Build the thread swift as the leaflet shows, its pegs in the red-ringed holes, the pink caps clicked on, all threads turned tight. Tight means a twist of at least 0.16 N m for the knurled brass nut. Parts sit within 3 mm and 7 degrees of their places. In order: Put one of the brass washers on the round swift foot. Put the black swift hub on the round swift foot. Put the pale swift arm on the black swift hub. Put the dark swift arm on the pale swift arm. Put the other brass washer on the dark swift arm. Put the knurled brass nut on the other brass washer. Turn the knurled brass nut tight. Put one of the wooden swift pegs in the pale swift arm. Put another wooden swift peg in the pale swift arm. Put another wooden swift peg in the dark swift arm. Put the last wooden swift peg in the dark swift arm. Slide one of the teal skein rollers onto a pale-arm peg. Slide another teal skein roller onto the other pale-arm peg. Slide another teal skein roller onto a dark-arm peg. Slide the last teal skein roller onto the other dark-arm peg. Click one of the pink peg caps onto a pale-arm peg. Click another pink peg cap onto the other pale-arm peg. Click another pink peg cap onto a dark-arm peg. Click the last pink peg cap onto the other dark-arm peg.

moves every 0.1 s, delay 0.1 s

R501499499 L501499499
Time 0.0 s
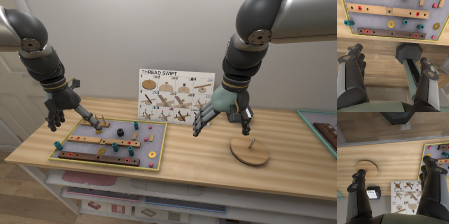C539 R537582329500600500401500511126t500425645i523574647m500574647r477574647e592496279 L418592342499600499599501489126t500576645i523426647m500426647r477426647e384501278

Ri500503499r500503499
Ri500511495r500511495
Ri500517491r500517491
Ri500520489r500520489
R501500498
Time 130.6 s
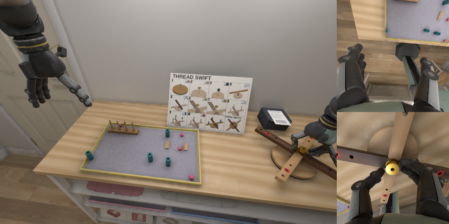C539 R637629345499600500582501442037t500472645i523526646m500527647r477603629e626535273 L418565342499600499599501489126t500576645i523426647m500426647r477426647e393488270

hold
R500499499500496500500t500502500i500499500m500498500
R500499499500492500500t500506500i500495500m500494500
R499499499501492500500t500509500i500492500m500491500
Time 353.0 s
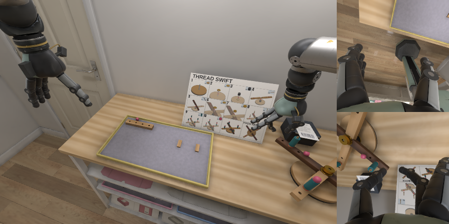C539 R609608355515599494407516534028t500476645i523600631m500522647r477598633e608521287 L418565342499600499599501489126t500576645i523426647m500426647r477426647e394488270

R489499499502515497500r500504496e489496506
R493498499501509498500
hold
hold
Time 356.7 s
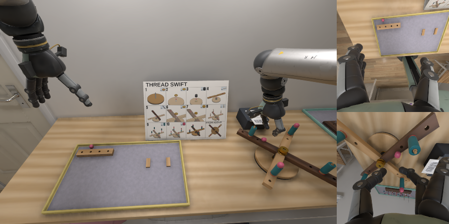C539 R605615360533594489493514599028t500476645i523600631m500522647r477603629e593523298 L418565342499600499599500489126t500576645i523426647m500426647r477426647e394488270

R500509503507519494500
R501511501505514496500
R501512500503507497500
R501511499501502499500
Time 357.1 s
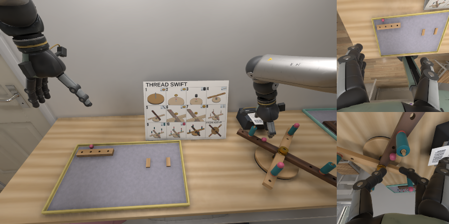C539 R605619362538592488521504598028t500476645i523600631m500522647r477603629e590528302 L418565342499600499599500489126t500576645i523426647m500426647r477426647e394488270

R500507498
hold
hold
hold
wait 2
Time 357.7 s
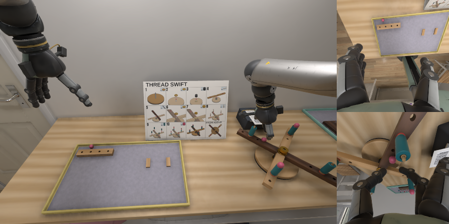C539 R605622362538592488522503598028t500476645i523600631m500522647r477603629e590530302 L418565342499600499599500489126t500576645i523426647m500426647r477426647e394488270

R501500499
hold
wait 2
R500506498
R499512498
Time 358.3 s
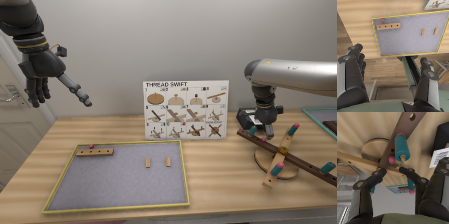C539 R605622362538592488522503598028t500476645i523600631m500522647r477603629e590531302 L418565342499600499599500489126t500576645i523426647m500426647r477426647e394488270

R500515498
R500514498
R501511498
R500507498
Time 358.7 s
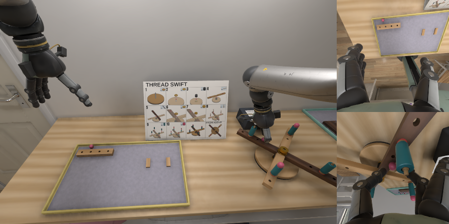C539 R605628362538592488522504598028t500476645i523600631m500522647r477603629e590534303 L418565342499600499599500489126t500576645i523426647m500426647r477426647e394488270

R500503498
hold
hold
R501501499t500501500i500502498m500498500
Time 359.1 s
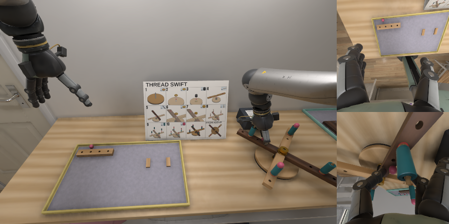C539 R605630362538592488522503598028t500476645i523600631m500522647r477603629e590535303 L418565342499600499599500489126t500576645i523426647m500426647r477426647e394488270

R501502499t500504500m500495500
Rm500495500
Rt500504500m500495500
Rt500504500m500495500
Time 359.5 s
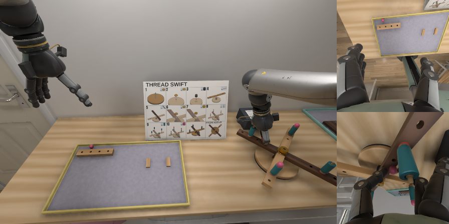C539 R605631362538592488522504598021t500479645i523600632m500518647r477603629e590536304 L418565342499600499599500489126t500576645i523426647m500426647r477426647e394488270

Rt500504500m500495500
Rt500504500m500495500
R500498499t500501500m500497499
R500490499t500505498i500501499m500491496r500497503
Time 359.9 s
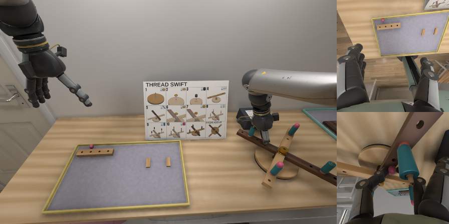C539 R605631362538592488522504598015t500482645i523600632m500515647r477603629e590536304 L418565342499600499599500489126t500576645i523426647m500426647r477426647e394488270

R500481499t500508496i500498502m500485493r500494505e495489499
R500473498t500510496i500495504m500484493
R500469498t500511496i500493505r500494505
R501475498i500493505r500494505
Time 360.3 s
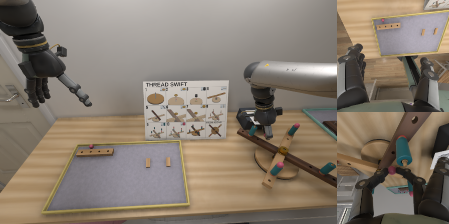C539 R605622362539592489521503598013t500482644i523596635m500513646r477597634e590531302 L418565342499600499599500489126t500576645i523426647m500426647r477426647e394488270

R500484498i500494504r500494505
R500492499i500493504r500493505
hold
Ri500494503
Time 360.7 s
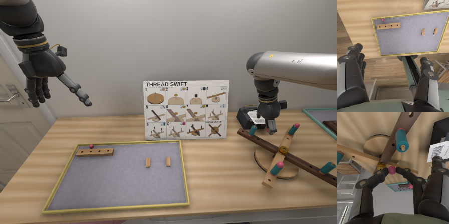C539 R605616362538592488521503598013t500482644i523588640m500513646r477591639e590527301 L418565342499600499599500489126t500576645i523426647m500426647r477426647e394488270

Ri500494503r500497502
R500499498500499500500i500494503r500497502
R500497499499493500500i500494503
R499494501498485500500e499492497
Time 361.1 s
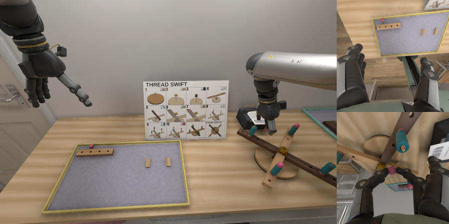C539 R605616362539591489519504598013t500482644i523581644m500513646r477587641e590527301 L418565342499600499599500489126t500576645i523426647m500426647r477426647e394488270

R498492502497477501500e502487494
R497490502495471500500e504485491
R497489502494467499500e504485491
R497489503494467498500e503486491
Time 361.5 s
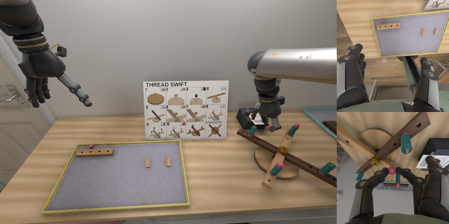C539 R604613364541591498482510598013t500482644i523578645m500513646r477586642e591521298 L418565342499600499599500489126t500576645i523426647m500426647r477426647e394488270

R497489504494467497500e502487491
R497490504494467496500e502487491
R497489503494467495500
R497489503493467494500e506493493
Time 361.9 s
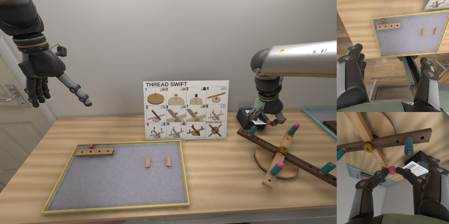C539 R603608366543589512437521575013t500482644i523578645m500513646r477586642e593514294 L418565342499600499599500489126t500576645i523426647m500426647r477426647e394488270

R496490503493468493500e506496494
R497490504493468491500e506497494
R497490504493468490500e506498495
R497489503493469489500e505496494
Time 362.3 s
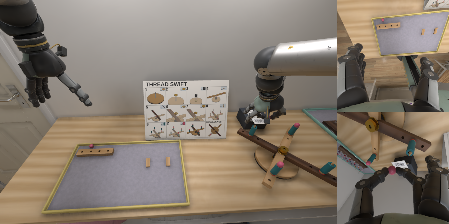C539 R601604369545586524413537533013t500482644i523578645m500513646r477586642e596511290 L418565342499600499599500489126t500576645i523426647m500426647r477426647e394488270

R497490502493469488500e506499495
R497493502492469487500e510505497
R497496501492470486500e509506498
R497498500492471485500e509506498
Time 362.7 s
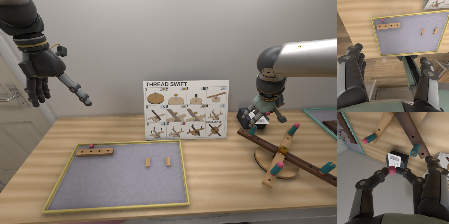C539 R600600370547580537417554486013t500482644i523578645m500513646r477586642e600511287 L418565342499600499599500489126t500576645i523426647m500426647r477426647e394488270

R497500500492472484500e508506499
R497503498492472482500
R497505497492472482500e504504500
R497506497492473481500e507508500
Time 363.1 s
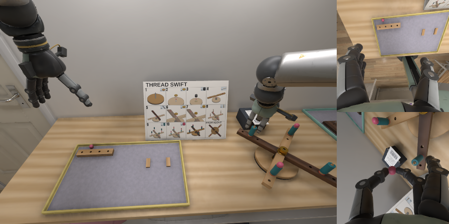C539 R598601371548573548448568448013t500482644i523578645m500513646r477586642e603512286 L418565342499600499599500489126t500576645i523426647m500426647r477426647e394488270

R498508496492474480500e507512502
R498508496492475479500e507512502
R497508496491476478500e503509504
R497508496491476477500e504512504
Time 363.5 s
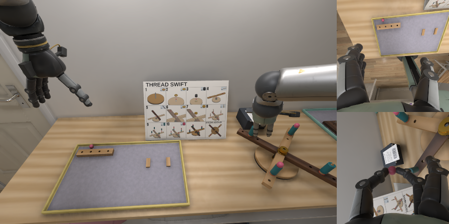C539 R597604370549565558495569427013t500482644i523578645m500513646r477586642e606516286 L418565342499600499599500489126t500576645i523426647m500426647r477426647e394488270

R497509496492477477500e501510505
R497509496492478476500e501511506
R497508497491479475500e500512507
R498509496491480474500e501515507
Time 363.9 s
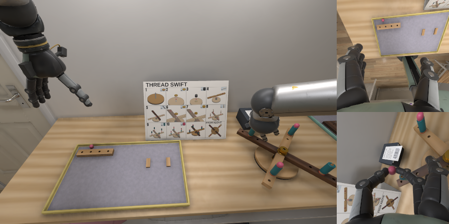C539 R595608369549555567544551426013t500482644i523578645m500513646r477586642e607520287 L418565342499600499599500489126t500576645i523426647m500426647r477426647e394488270

R498508496492481473500e499515508
R497507496492483474500
R497507497493486478500
R498505497494489482500e495507507
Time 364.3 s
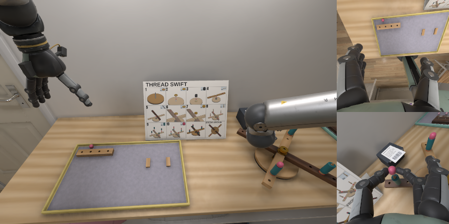C539 R594611368549545575577517439013t500482644i523578645m500513646r477586642e606525291 L418565342499600499599501489126t500576645i523426647m500426647r477426647e394488270

R499503497496492487500e500510504
R499502498498495491500e501509503
hold
hold
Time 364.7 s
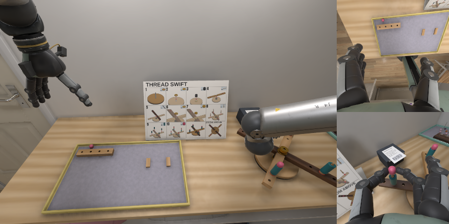C539 R594613367549540578585500447013t500482644i523578645m500513646r477586642e605528293 L418565342499600499599500489126t500576645i523426647m500426647r477426647e394488270

hold
R500502499500500500500
R500505499500500499500
R500505499
R499504499
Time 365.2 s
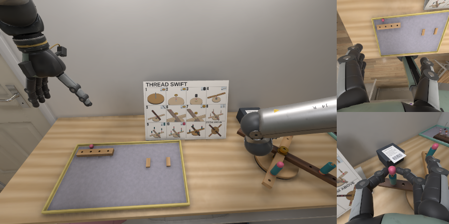C539 R594614368549540578585499447013t500482644i523578645m500513646r477586642e605529294 L418565342499600499599500489126t500576645i523426647m500426647r477426647e394488270

hold
hold
hold
R500501499
